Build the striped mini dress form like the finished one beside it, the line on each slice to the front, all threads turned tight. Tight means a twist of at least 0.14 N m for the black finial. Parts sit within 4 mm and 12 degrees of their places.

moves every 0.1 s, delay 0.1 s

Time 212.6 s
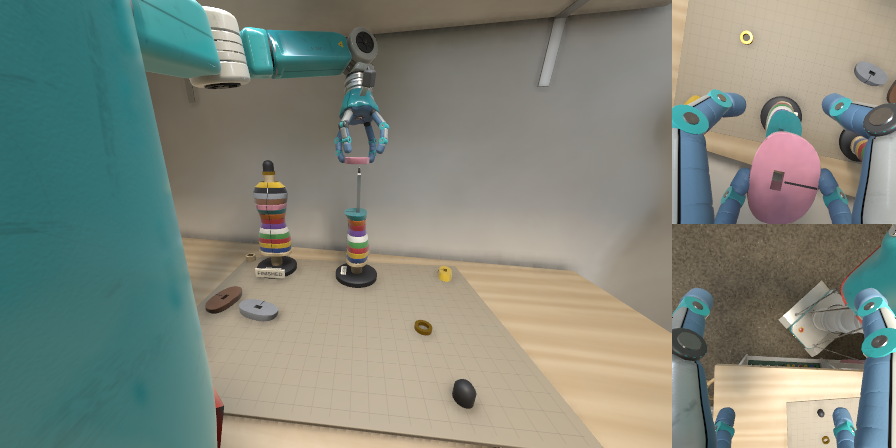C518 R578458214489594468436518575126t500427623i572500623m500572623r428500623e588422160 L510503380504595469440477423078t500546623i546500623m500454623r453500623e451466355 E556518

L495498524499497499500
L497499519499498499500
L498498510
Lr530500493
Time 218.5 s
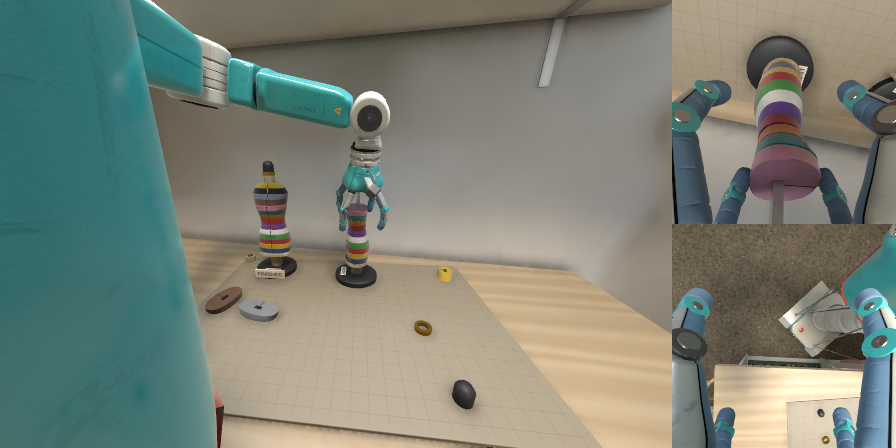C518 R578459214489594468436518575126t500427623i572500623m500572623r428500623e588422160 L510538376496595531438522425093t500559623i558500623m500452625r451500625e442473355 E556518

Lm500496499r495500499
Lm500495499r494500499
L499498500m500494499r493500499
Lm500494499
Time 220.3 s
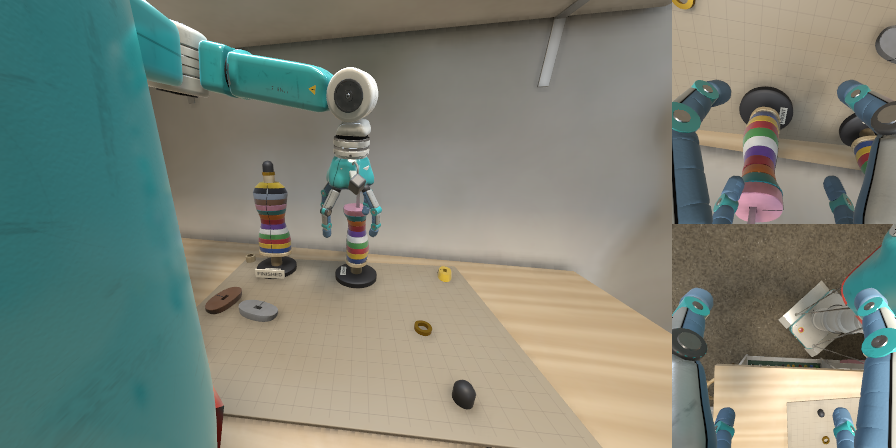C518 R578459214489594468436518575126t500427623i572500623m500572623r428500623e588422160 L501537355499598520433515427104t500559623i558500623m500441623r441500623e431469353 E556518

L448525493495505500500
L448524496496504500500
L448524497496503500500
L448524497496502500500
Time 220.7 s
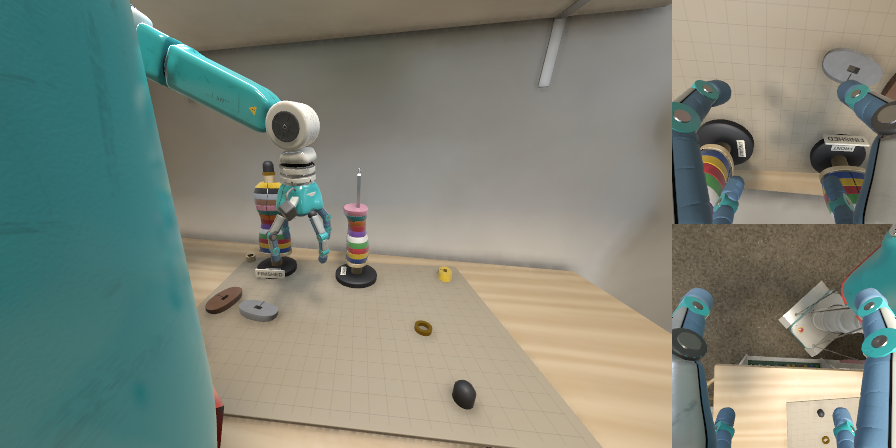C518 R578459214489594468436518575126t500427623i572500623m500572623r428500623e588422160 L479548352500599513427509432104t500559623i558500623m500441623r441500623e414462344 E556518

L447524497496503500500
L448524498496503500500
L448524499496502500500
L449523499497502500500e491495490
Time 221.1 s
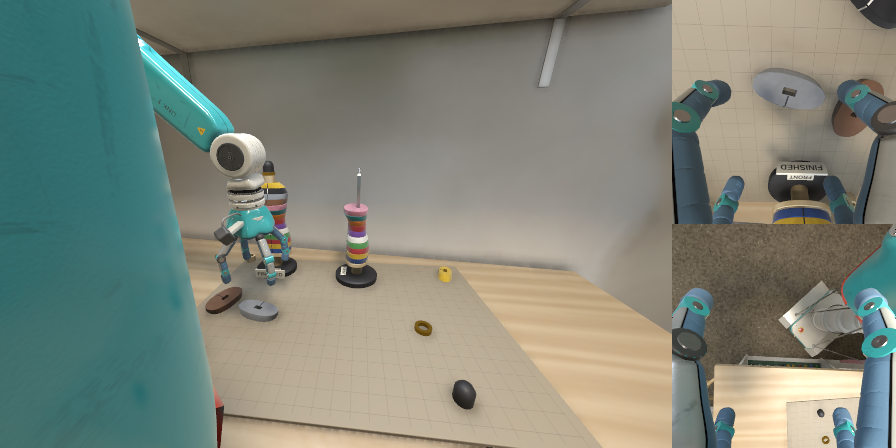C518 R578459214489594468436518575126t500427623i572500623m500572623r428500623e588422160 L456559350501600506424505435104t500559623i558500623m500441623r441500623e406454336 E556518

L452522499497502501500e494499494
L460519499497502501500
L469514499
L481508499499501500500
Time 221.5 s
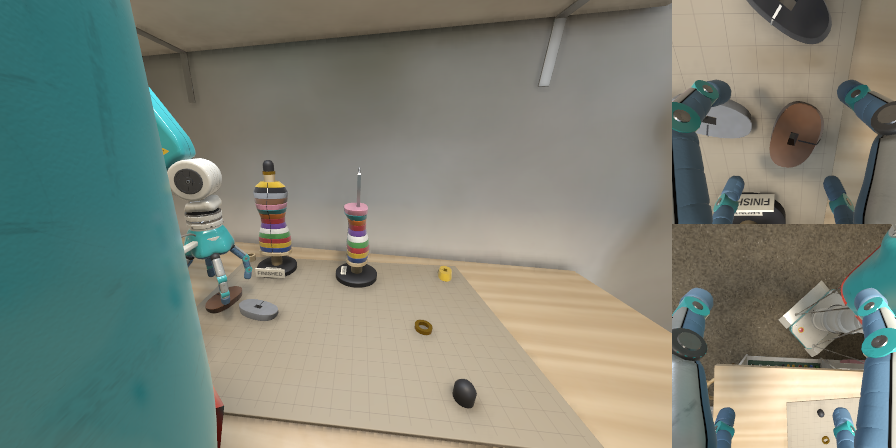C518 R578458214489594468436518575126t500427623i572500623m500572623r428500623e588422160 L435569349500600501422501437104t500559623i558500623m500441623r441500623e404452334 E556518

L492503499
hold
hold
hold
hold
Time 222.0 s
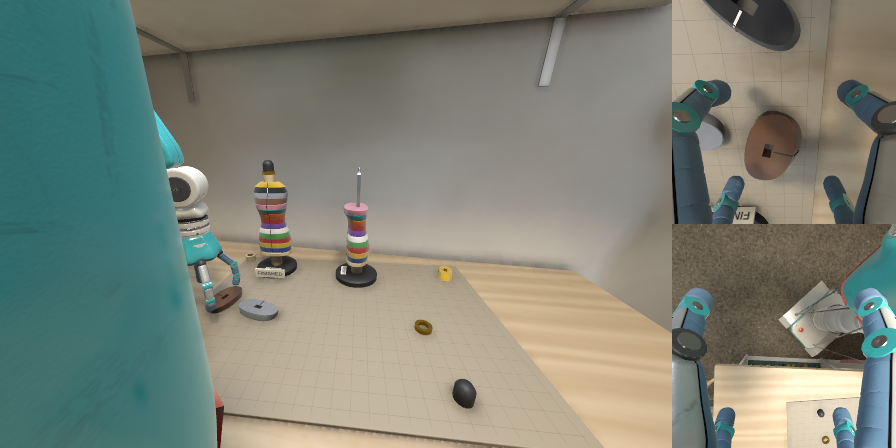C518 R578458214489594468436518575126t500427623i572500623m500572623r428500623e588422160 L430572349500600500422500438104t500559623i558500623m500441623r441500623e404452334 E556518

L504498499498491500500t500508500i508500500m500492500r492500500
L509497498495480500500t500510501i513500500m500488500r488500500
L513496498493472499500t500509501i511500500
L516495498491467499500t500506500
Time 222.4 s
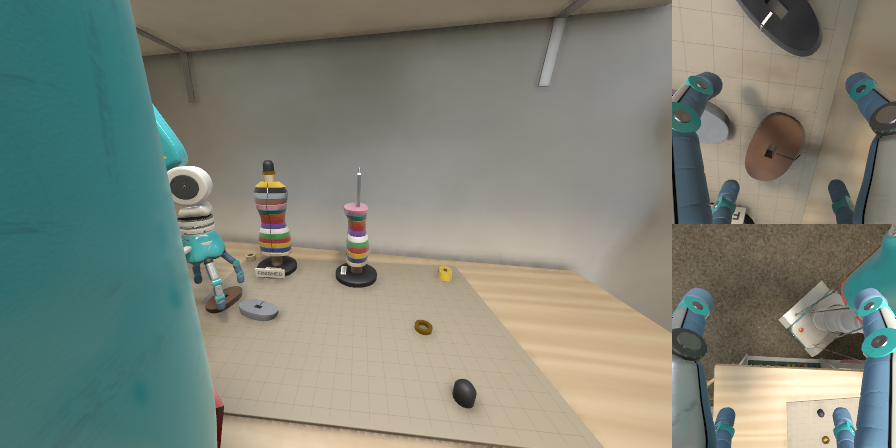C518 R578458214489594468436518575126t500427623i572500623m500572623r428500623e588422160 L433571349500600495436497424122t500567624i568500623m500432623r432500623e404453334 E556518

L516495499491467498500
L515495500492470497500
L512495502494476497500
L508496502496483497500
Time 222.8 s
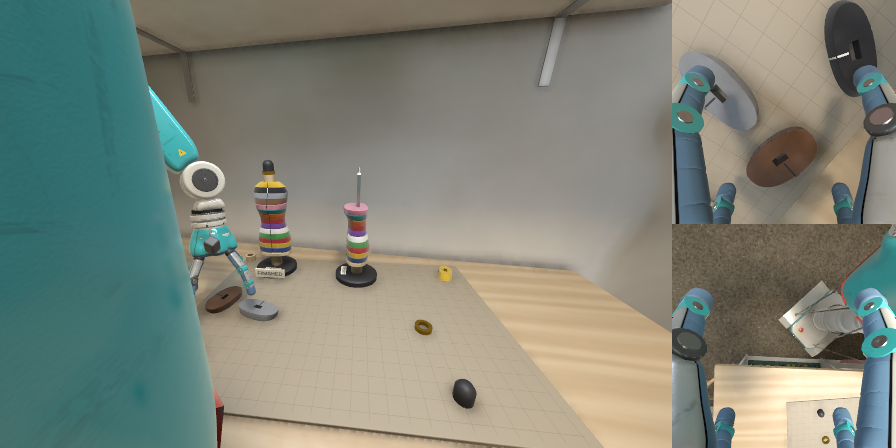C518 R578458214489594468436518575126t500427623i572500623m500572623r428500623e588422160 L440569348509598485477487403126t500571623i571500623m500429623r429500623e405454335 E556518

L503498501498491498500
L500499500
L500499499
hold
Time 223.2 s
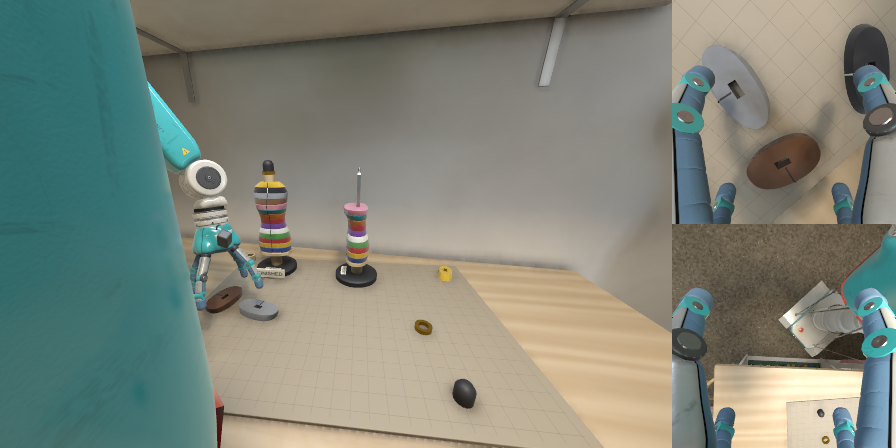C518 R578458214489594468436518575126t500427623i572500623m500572623r428500623e588422160 L441569349513598483489485402126t500572623i571500623m500429623r429500623e405454335 E556518

L500501499
L499510499
L499520498501501500500
L499522498
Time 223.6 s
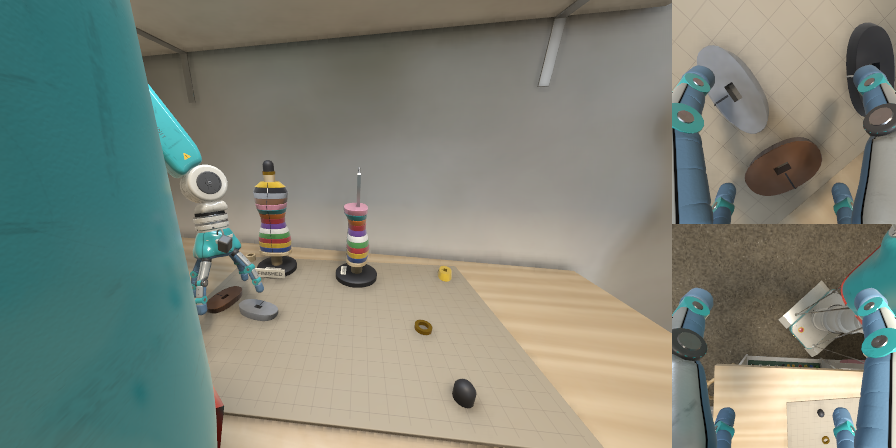C518 R578458214489594468436518575126t500427623i572500623m500572623r428500623e588422161 L441572348513598483488485402126t500572623i571500623m500429623r429500623e405456336 E556518

L499518499
L499510500
hold
hold
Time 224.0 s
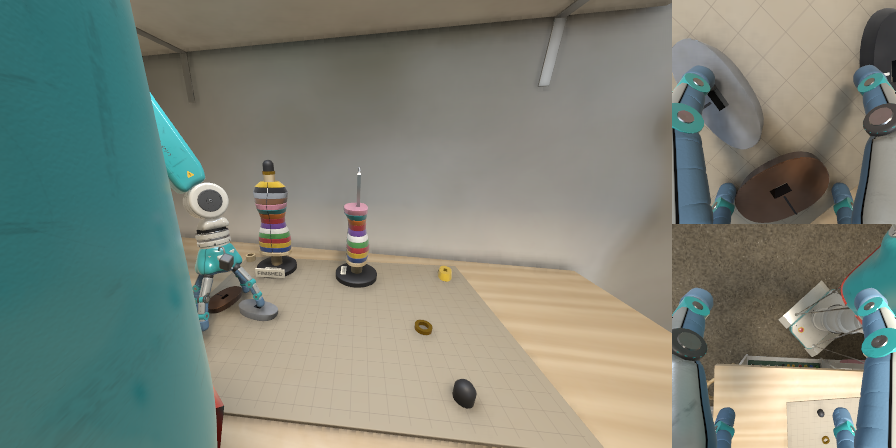C518 R578458214489594468436518575126t500427623i572500623m500572623r428500623e588422160 L441579348513598484488486402126t500572623i571500623m500429623r429500623e407461340 E556518

hold
Lt500491500i492500500m500508500r505500500
Lt500490500i490500500m500510500
Lt500496500i496500500m500504500r505500500
Lt500499500i497500500m500503500r504500500
Lt500499500r504500500
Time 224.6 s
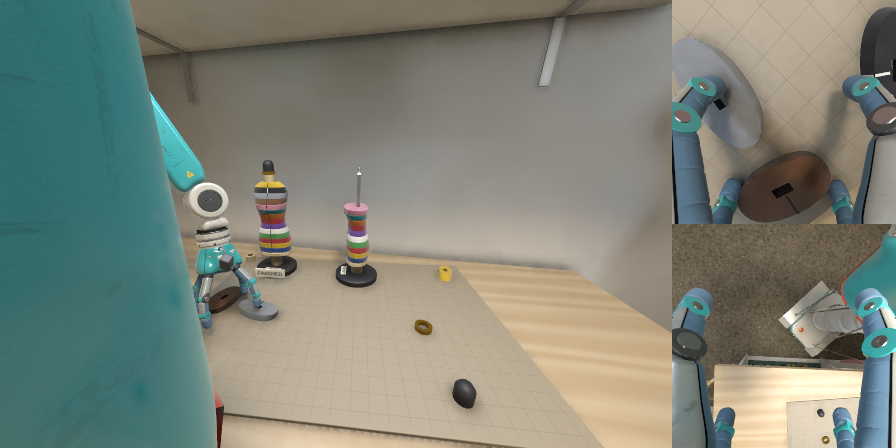C518 R578458214489594468436518575126t500427623i572500623m500572623r428500623e588422160 L441579348513598484487486402114t500564624i563500623m500437623r435500623e407461340 E556518

hold
Lt500501500
Lt500498501i493500501m500507501r507500501
Lt500493502i487500502m500513502r513500502
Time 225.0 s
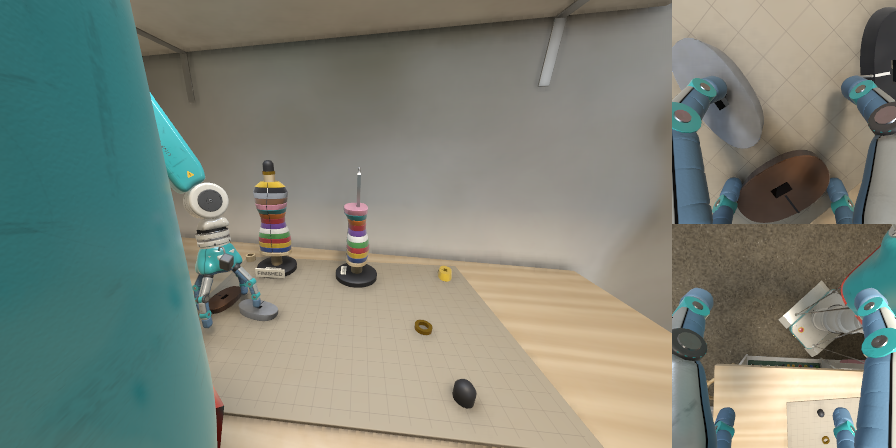C518 R578458214489594468436518575126t500427623i572500623m500572623r428500623e588422160 L441579348513598484487486402111t500562624i562500624m500438623r438500623e407461340 E556518

Lt500490501i484500501m500516501r516500501
L498499503t500491500i488500500m500513500r513500500
L496499508t500505498i510500498m500490498r491500498
L494499512r486500498
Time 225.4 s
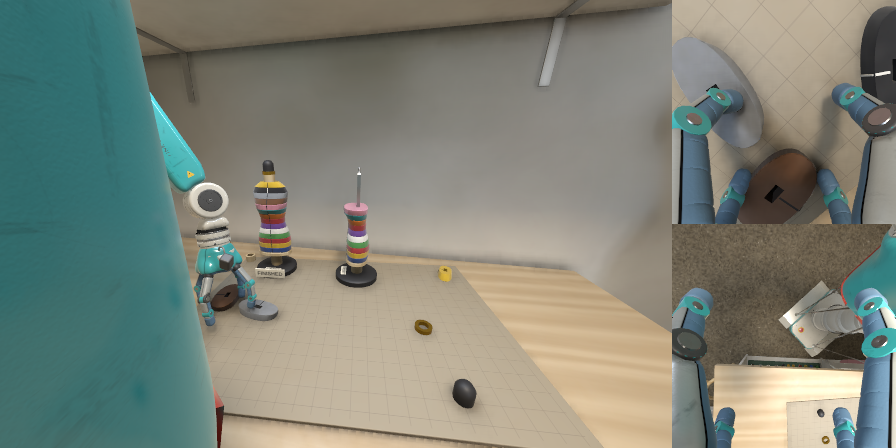C518 R578458214489594468436518575126t500427623i572500623m500572623r428500623e588422160 L441579349513598484487486402088t500554625i547500625m500452625r452500625e407461340 E556518

L494499513r487500499
L496499509m500495499r495500499
L498499504t500501500
hold
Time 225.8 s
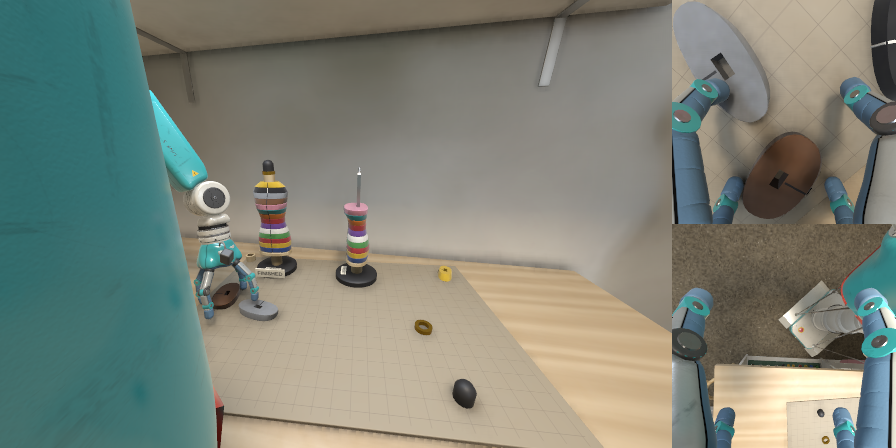C518 R578458214489594468436518575126t500427623i572500623m500572623r428500623e588422160 L439579353513598484487486402108t500561623i560500623m500439623r439500623e407462340 E556518

hold
Lt500499500
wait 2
L499499500
L499500500
hold
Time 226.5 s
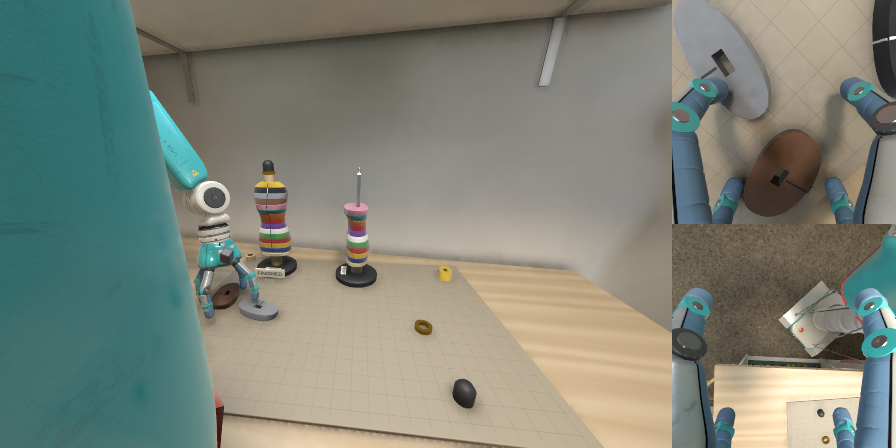C518 R578458214489594468436518575126t500427623i572500623m500572623r428500623e588422160 L439579354513598484487486402108t500561623i561500623m500439623r439500623e407462340 E556518

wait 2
Lt500508500i508500500m500492500r492500500
Lt500511500i511500500m500489500r489500500
Lm500489500
hold
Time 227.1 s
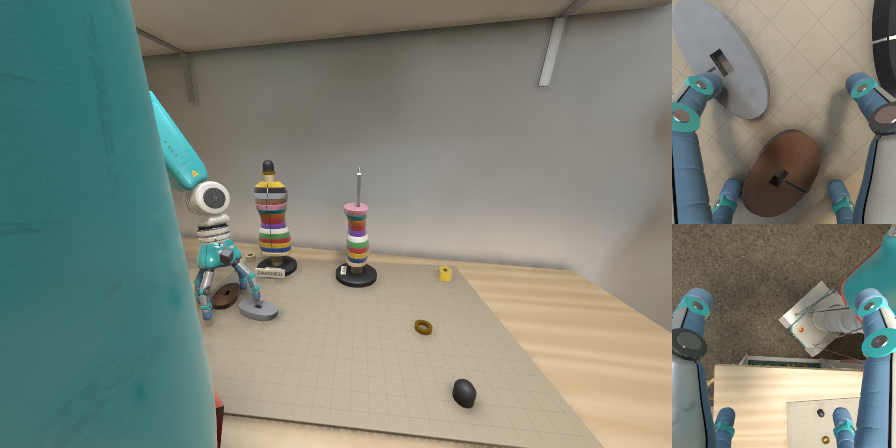C518 R578458214489594468436518575126t500427623i572500623m500572623r428500623e588422160 L439579354513598484488486402121t500568623i568500623m500434623r432500623e407462340 E556518

Lm500499500
hold
L499490500
L500476500
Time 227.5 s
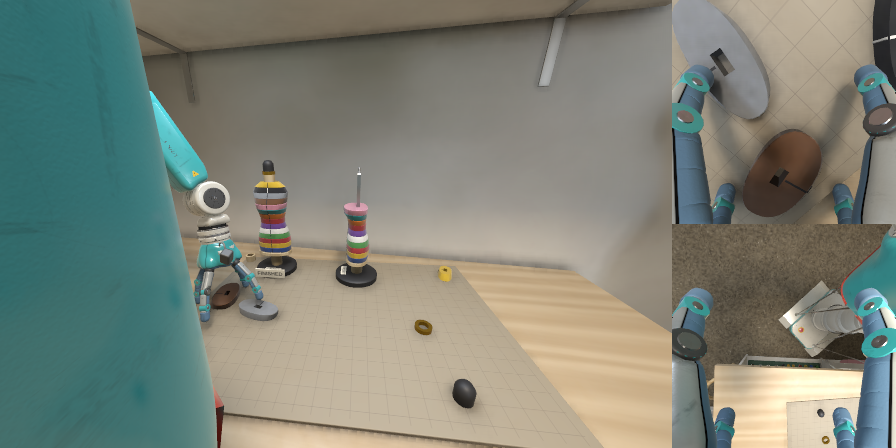C518 R578458214489594468436518575126t500427623i572500623m500572623r428500623e588422160 L439579354513598484487486402126t500572623i572500623m500428623r428500623e407462340 E556518

L499471504502496502500
L496477511506490506500
L492489514508486509500
L489502512509486510500
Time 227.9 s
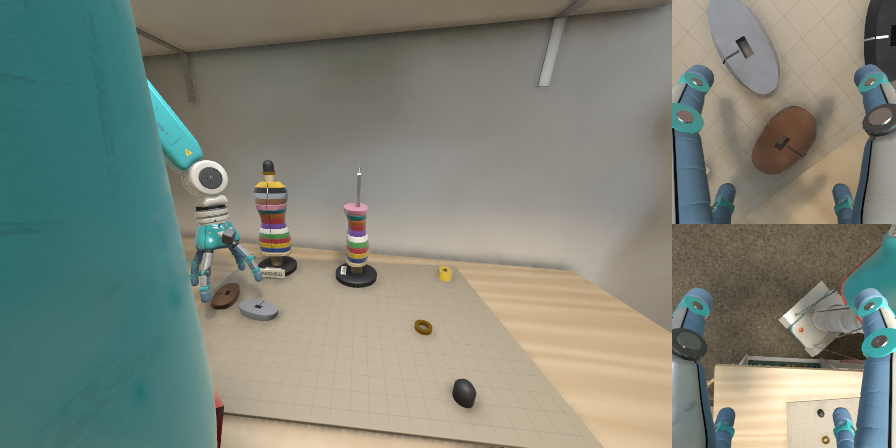C518 R578458214489594468436518575126t500427623i572500623m500572623r428500623e588422161 L437569357508599491498491400126t500572623i572500623m500428623r428500623e405455336 E556518

L491507507507489508500
hold
hold
L500499500501500500500
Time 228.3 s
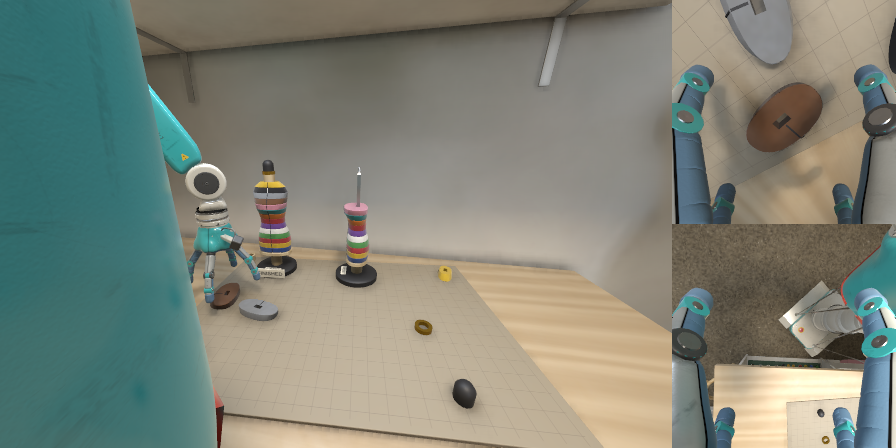C518 R578458214489594468436518575126t500427623i572500623m500572623r428500623e588422160 L434571360500600499511499401126t500572623i572500623m500428623r428500623e406455337 E556518

hold
hold
L499499499
L499505499t500491500i491500500m500508500r509500500
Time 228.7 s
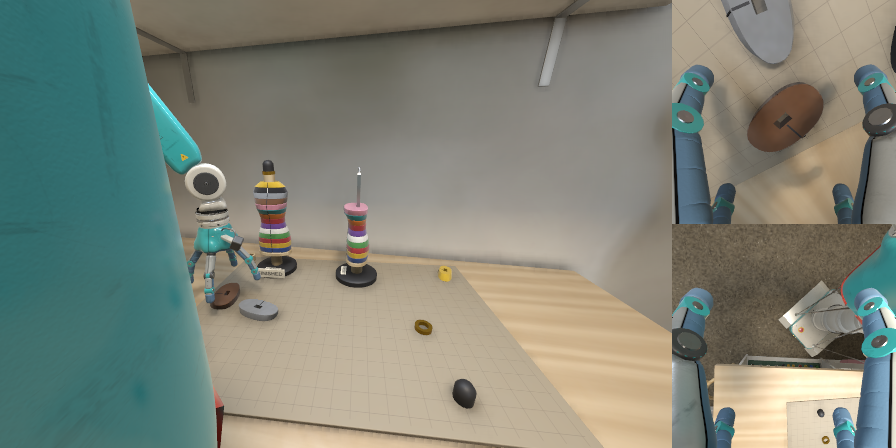C518 R578458214489594468436518575126t500427623i572500623m500572623r428500623e588422160 L434571360500600500511500401126t500572623i572500623m500428623r428500623e406455336 E556518

L499515500t500488500i488500500m500512500r513500500
L499522501500499500500t500489500i488500500m500511500r512500500
L499521501t500492500i490500500m500510500r510500500
L499514500t500494500i495500500m500504500r505500500
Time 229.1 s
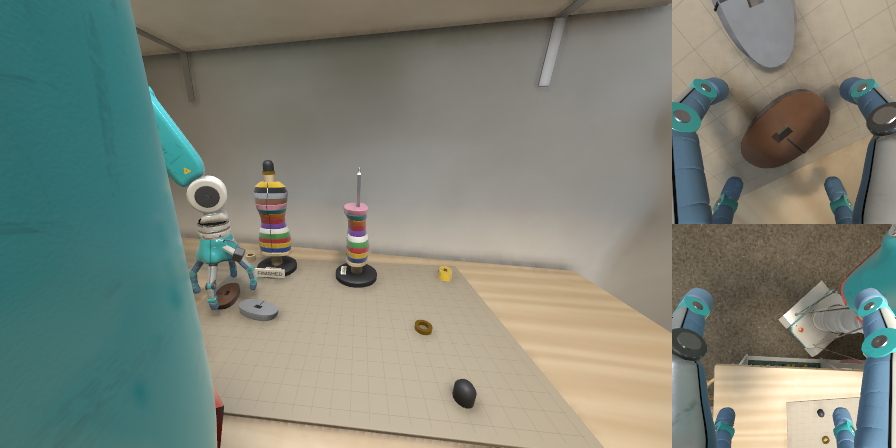C518 R578458214489594468436518575126t500427623i572500623m500572623r428500623e588422160 L434578360500600500512500401106t500560623i559500623m500440624r441500623e407460339 E556518

L500506499t500495500i496500500m500504500r504500500
Lt500501500m500501500
Lt500501500i491500500m500508500r509500500
L499498500i499500500m500502500r501500500
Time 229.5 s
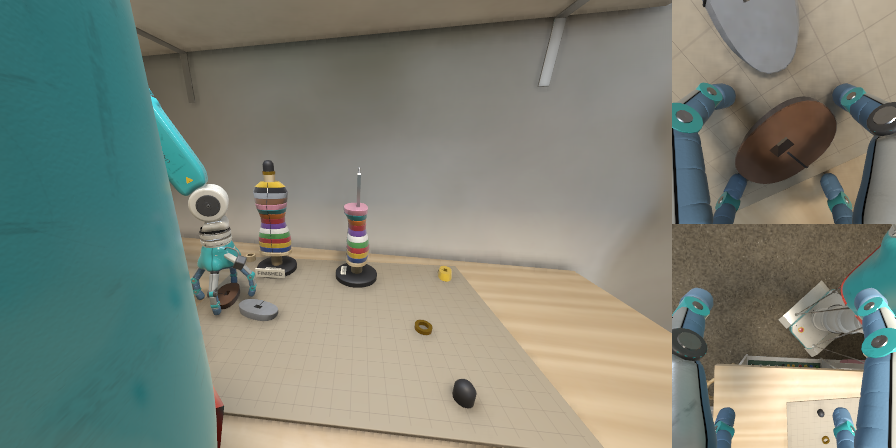C518 R578458214489594468436518575126t500427623i572500623m500572623r428500623e588422160 L434581360500600500512500401098t500556624i554500623m500444624r446500623e408463341 E556518

Lt500498500i497500500m500502500r503500500
Li498500500m500501500r503500500
Lt500495500i495500500m500504500r504500500
Lt500495500
Lt500495500m500504500r502500500
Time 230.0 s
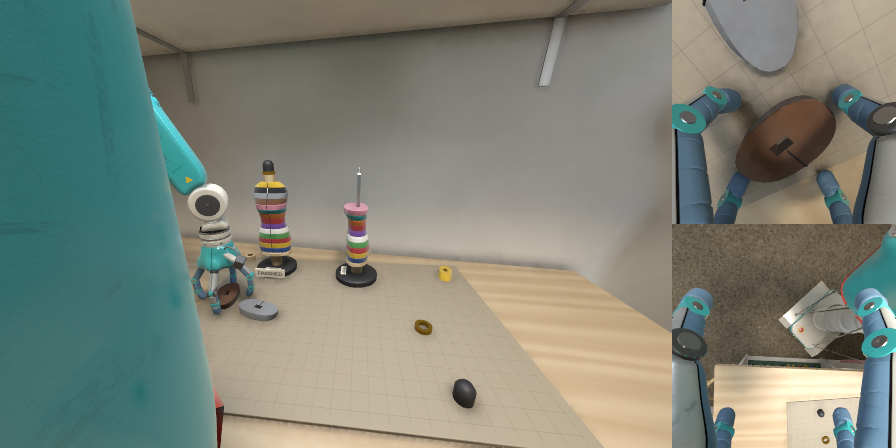C518 R578458214489594468436518575126t500427623i572500623m500572623r428500623e588422160 L434581360500600500512500401092t500554624i549500623m500449624r451500623e408463341 E556518

Lt500496500m500503500
hold
Lt500500499i497500500m500502500r503500500
Lt500497499i492500499m500508499r509500499
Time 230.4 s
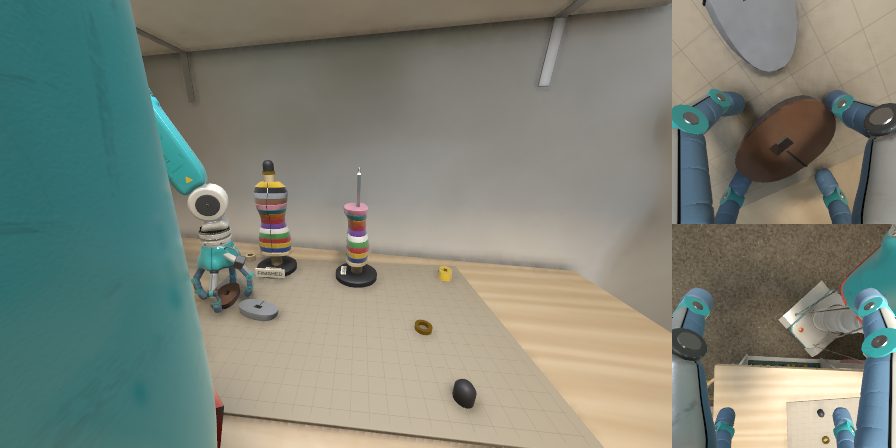C518 R578458214489594468436518575126t500427623i572500623m500572623r428500623e588422160 L434581360500600500512500401084t500549624i547500623m500452624r453500623e408463341 E556518

Lt500492499i486500498m500514498r514500498
L500498500t500491500r512500499
L500489500t500490500i492500499m500512499
L501478500t500493500i499500501m500509500r501500501
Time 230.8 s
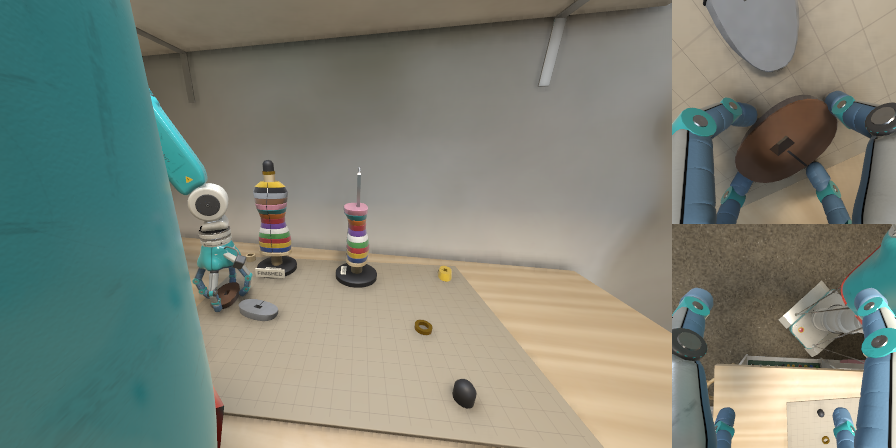C518 R578458214489594468436518575126t500427623i572500623m500572623r428500623e588422160 L434580360500600500512500401080t500548623i534500622m500454623r466500622e408463341 E556518

L508471499500501500500t500494500i503500501m500507500r497500501
L516467499500502500500t500496500i505500501m500506500r496500501
L524462499499502500500m500506500r496500501
L531457499499502500500t500497500i504500500m500505500r496500500
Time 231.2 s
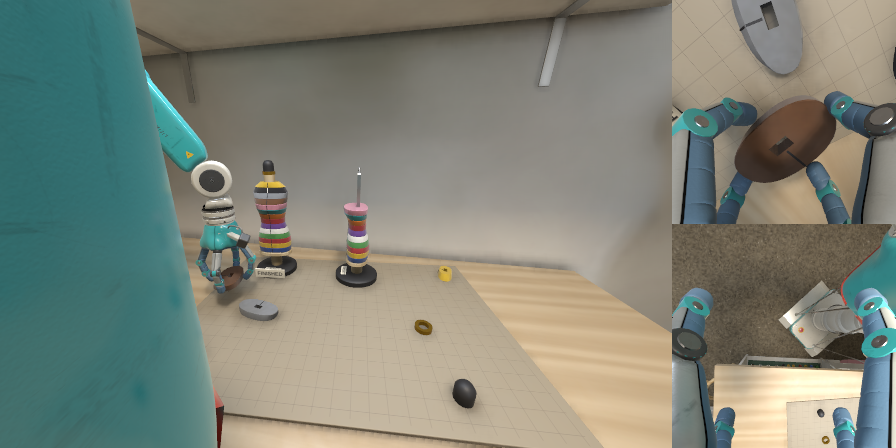C518 R578458214489594468436518575126t500427623i572500623m500572623r428500623e588422160 L439567360500600500510500401081t500548623i536500623m500453623r464500623e406455337 E556518

L534455500500503500500e494490491
L534455502500503500500t500498500i503500500m500504500r497500500
L533456505500503500500
L532456509500503500500
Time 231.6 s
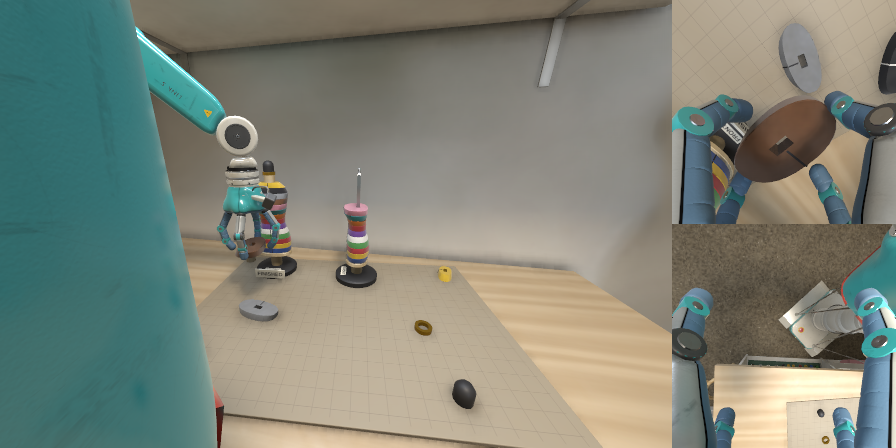C518 R578458214489594468436518575126t500427623i572500623m500572623r428500623e588422160 L454548361500600500506500400082t500548623i540500623m500453623r460500623e404450333 E556518

L532456514
L531457517500502500500r499500500
L530458520
L529458523500502500500
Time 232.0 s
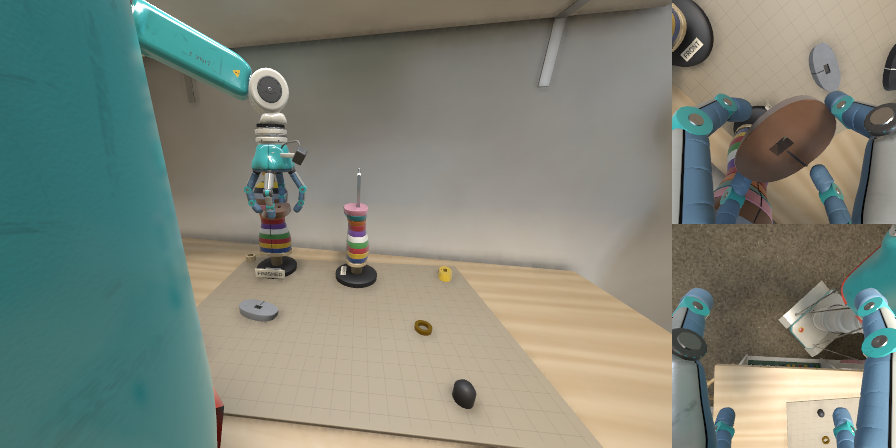C518 R578458214489594468436518575126t500427623i572500623m500572623r428500623e588422160 L468529368500600500503500400082t500548623i541500623m500453623r459500623e406452335 E556518

L529460525500502500500m500503500
L531462527500502500500
L534466528500503500500
L538472528500503500500
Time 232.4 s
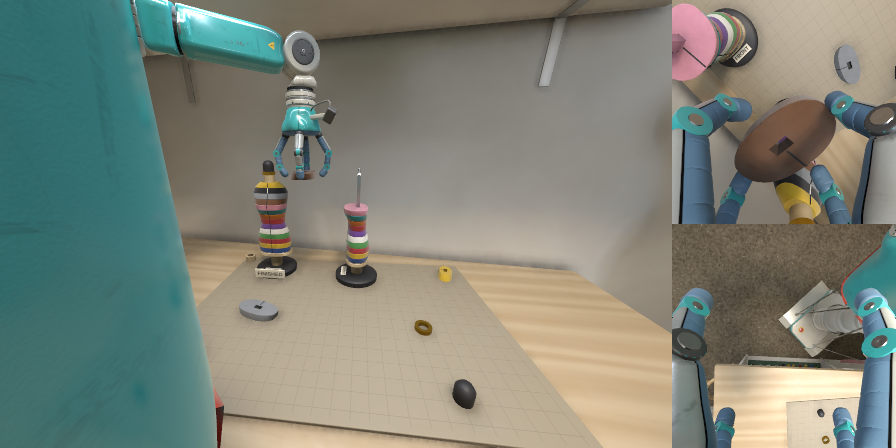C518 R578458214489594468436518575126t500427623i572500623m500572623r428500623e588422160 L481512379500600500500500400082t500548623i541500623m500453623r459500623e415458344 E556518

L541481526501504500500e546514520
L541489523501505500500e549509516
L533496517501504500500e539508510
L523501511501503500500
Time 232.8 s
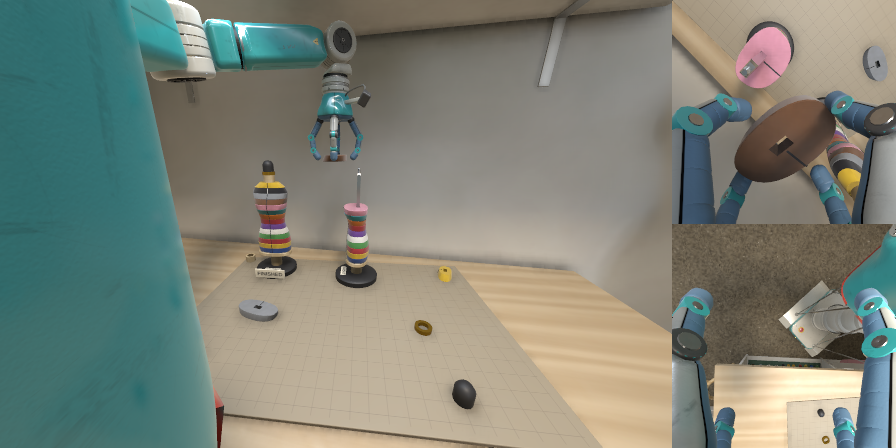C518 R578458214489594468436518575126t500427623i572500623m500572623r428500623e588422160 L499505390500600499494499400082t500548623i541500623m500453623r459500623e435464353 E556518

L512501505
hold
L499498500
hold
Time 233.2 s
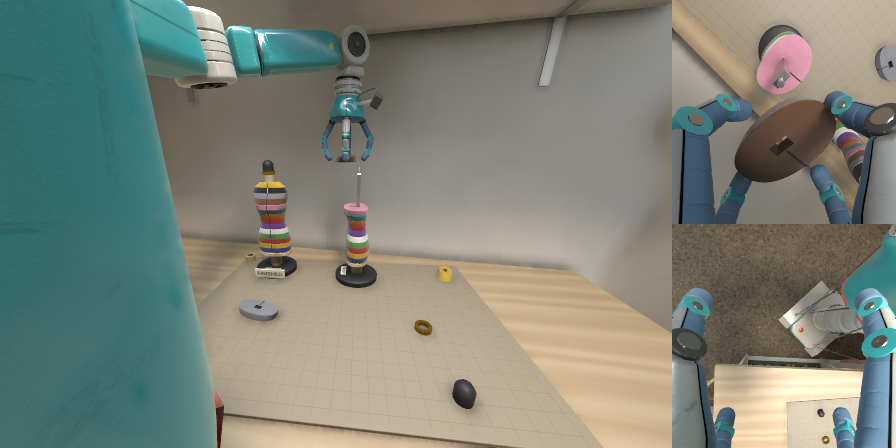C518 R578458214489594468436518575126t500427623i572500623m500572623r428500623e588422160 L504506392500600500492500400082t500548623i541500623m500453623r459500623e443466355 E556518

L500499499
L505500493
L510501487500500501500
L511502485
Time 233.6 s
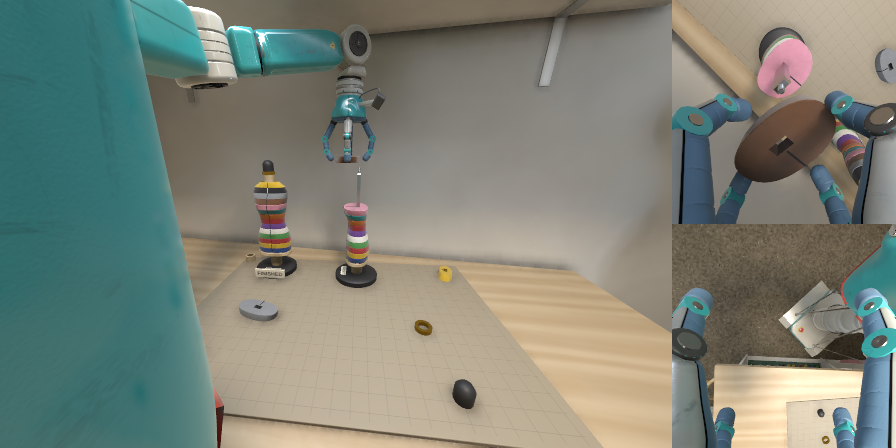C518 R578458214489594468436518575126t500427623i572500623m500572623r428500623e588422160 L505506390499600500492500400082t500548623i541500623m500453623r459500623e443466355 E556518

L511502486500499501500
L508501489500499501500
L504501493
L501506497
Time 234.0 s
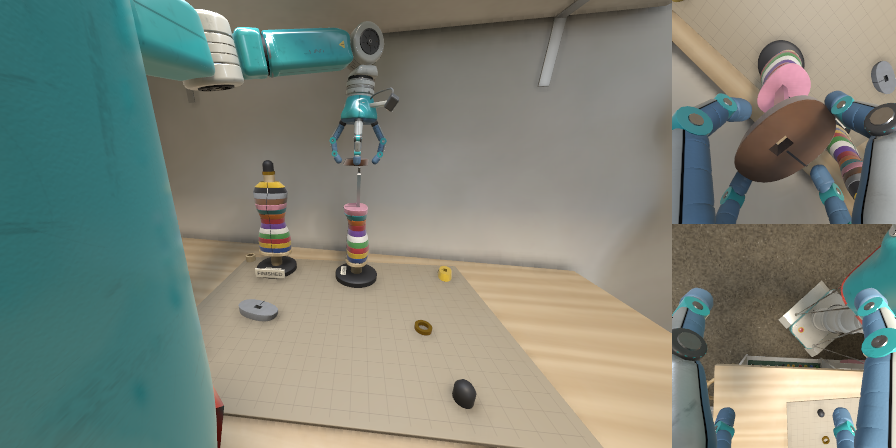C518 R578458214489594468436518575126t500427623i572500623m500572623r428500623e588422160 L509507385498600500493500400082t500548623i541500623m500453623r459500623e446467355 E556518

L500511499
L499512499
L499511499
L499506500
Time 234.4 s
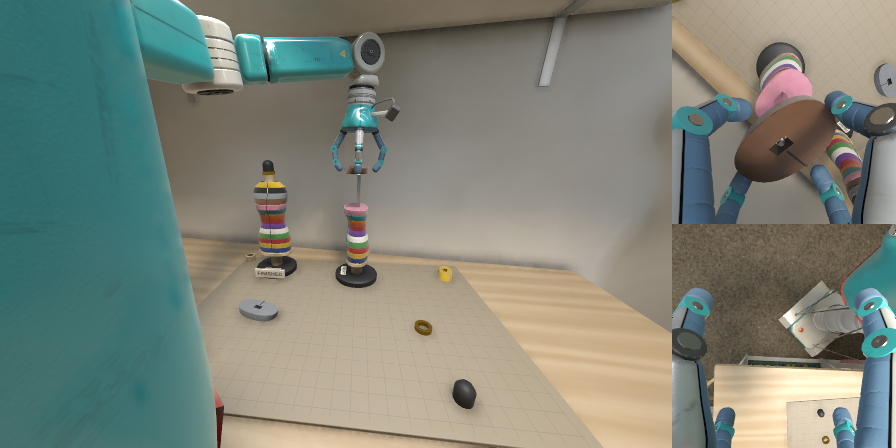C518 R578458214489594468436518575126t500427623i572500623m500572623r428500623e588422160 L510513385498600500493500400082t500548623i541500623m500453623r459500623e445469355 E556518

hold
L499499499
hold
L499499499
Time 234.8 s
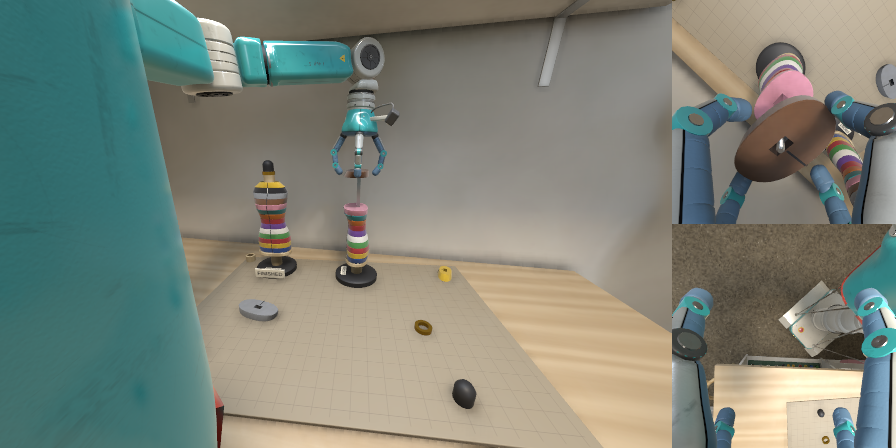C518 R578458214489594468436518575126t500427623i572500623m500572623r428500623e588422160 L510514385498600500493500400082t500548623i541500623m500453623r459500623e445469355 E556518

L499507500
L499517500
L499525499
L499528499
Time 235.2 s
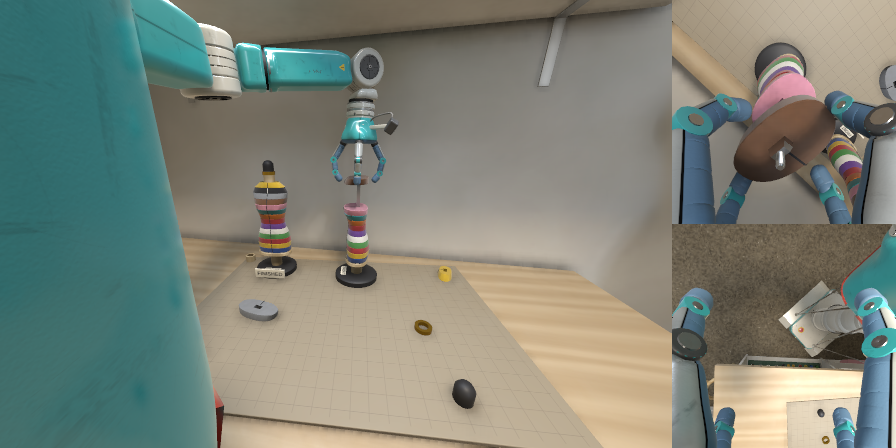C518 R578458214489594468436518575126t500427623i572500623m500572623r428500623e588422160 L510519385498600500493500400082t500548623i541500623m500453623r459500623e445470355 E556518

L499523500
L499516500
L499508499
hold
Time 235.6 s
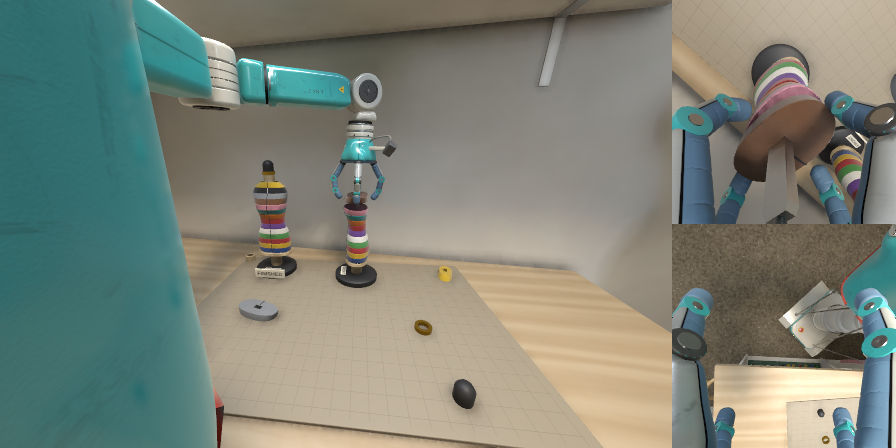C518 R578458214489594468436518575126t500427623i572500623m500572623r428500623e588422160 L510529385498600500493500400082t500548623i541500623m500453623r459500623e444475356 E556518

hold
hold
hold
hold
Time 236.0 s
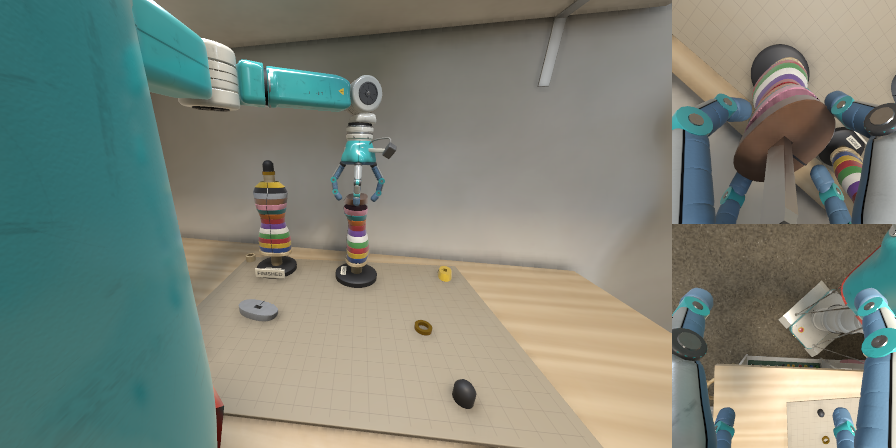C518 R578458214489594468436518575126t500427623i572500623m500572623r428500623e588422160 L510529385498600500493500400082t500548623i541500623m500453623r459500623e444475356 E556518

hold
L499497500
hold
hold
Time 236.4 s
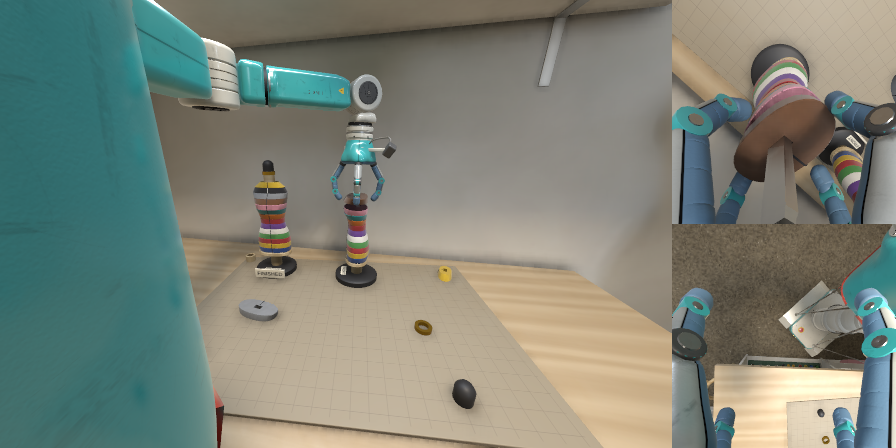C518 R578458214489594468436518575126t500427623i572500623m500572623r428500623e588422160 L510529385498600500493500400082t500548623i541500623m500453623r459500623e444474356 E556518

hold
Lt500499500m500502500
Lt500499500m500501500
Lt500501500i502500500m500499500r498500500
Lt500503500i503500500m500497500r497500500
Lt500504500i505500500m500496500r495500500
Lt500507500i511500500m500493500r489500500
L500499499t500506500i513500500m500493500r487500500
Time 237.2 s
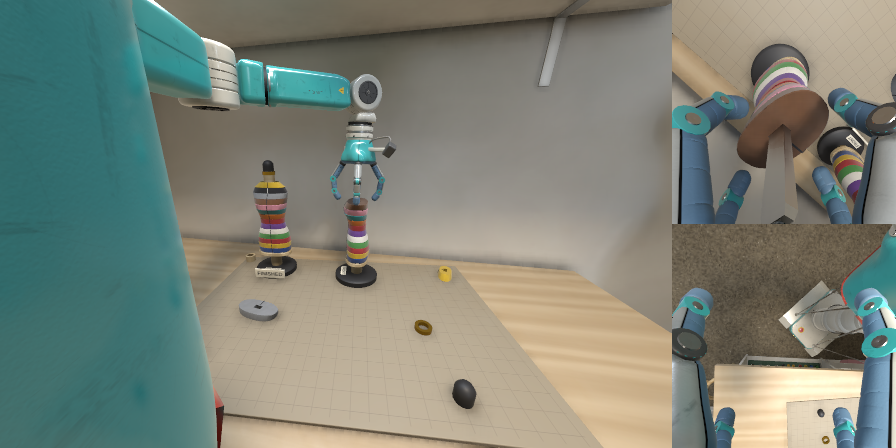C518 R578458214489594468436518575126t500427623i572500623m500572623r428500623e588422160 L510529385498600500493500400091t500553623i546500623m500448624r454500623e444474356 E556518

Lt500503500m500496500r490500500
hold
hold
hold
hold
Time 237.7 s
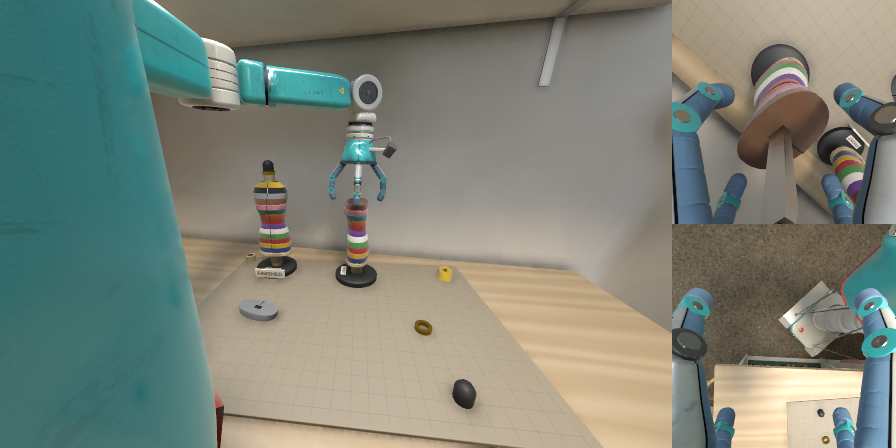C518 R578458214489594468436518575126t500427623i572500623m500572623r428500623e588422160 L510529385498600500493500400098t500556623i556500623m500445624r444500623e444474356 E556518

L499492500
L499477500
L499461500
L500451500
